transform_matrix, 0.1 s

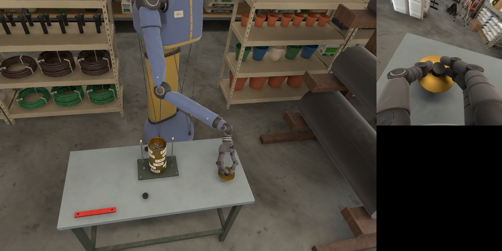R 1058 -259 66, 71 -47 -52, -40 -88 24, 20, tips 0 -26 176, 15 11 175, -15 23 179. Base. Camera 1546 -1017 1345, -53 44 -73, 57 81 8
matrix: 0.577 -0.404 0.710 1.058 -0.038 -0.882 -0.471 -0.259 0.816 0.244 -0.524 0.066; gripper: 0.020; thumb: 0.000 -0.026 0.176; index: 0.015 0.011 0.175; middle: -0.015 0.023 0.179
base: 0.000 0.000 0.000

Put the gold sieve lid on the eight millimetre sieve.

matrix: 0.577 -0.418 0.702 1.044 -0.049 -0.876 -0.481 -0.295 0.815 0.243 -0.526 0.104; gripper: 0.007; thumb: 0.000 -0.021 0.175; index: 0.015 0.014 0.176; middle: -0.015 0.012 0.176
